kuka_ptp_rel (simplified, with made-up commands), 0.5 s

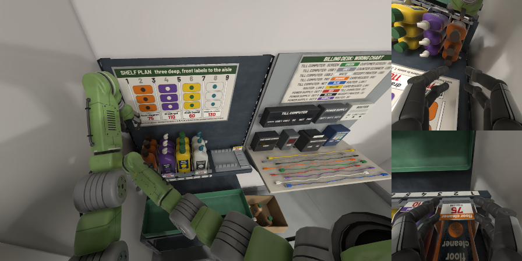R joints -48 43 4 53 133 109 101, 540 224 991, 29 -1 -96, 0 100 -1, 64, tips 18 -40 147, 18 40 147, -18 41 146, -18 -42 147. L joints 5 24 79 31 119 150 40, 639 250 1294, 36 3 -93, -27 96 -7, 29, tips 19 23 147, 18 -23 147, -18 -23 147, -18 23 147. Torso joints 835. Base. Camera 119 -5 1691, 75 -8 -65, -11 -99 0

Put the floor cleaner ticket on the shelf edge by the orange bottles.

R: PTP_REL {A1 0.00, A2 0.57, A3 -0.51, A4 -0.86, A5 0.48, A6 -1.03, A7 0.66}
R: GRIP(64.0)
R: SET_middle({middle_x 0.0, middle_y -1.4, middle_z 0.6})
R: SET_ring({ring_x 0.0, ring_y 1.4, ring_z -0.4})
L: PTP_REL {A1 0.14, A2 0.04, A3 -0.11, A4 0.03, A5 0.14, A6 -0.05, A7 -0.04}
L: GRIP(29.3)
